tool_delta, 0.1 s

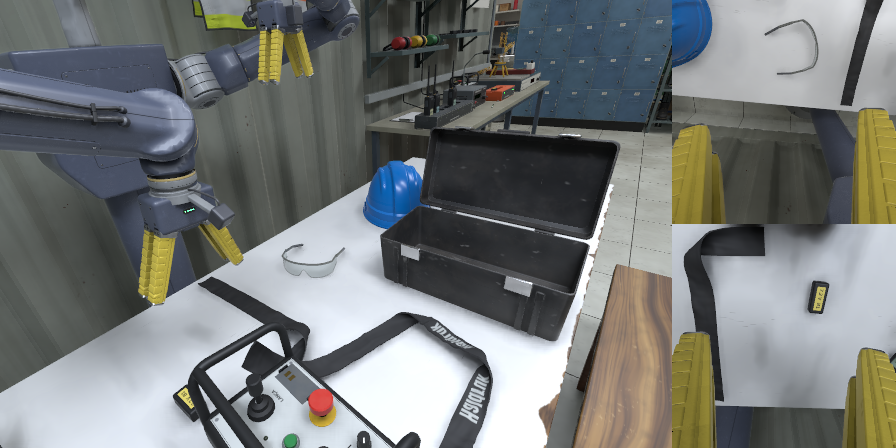R -252 319 453, -5 100 -4, -62 -7 -78, 110. L -116 65 857, 0 100 0, -46 0 -89, 110. Camera 536, -4 46 89, 100 8 0

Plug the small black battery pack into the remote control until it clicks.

R512528560497502502501 L500500500500500500501
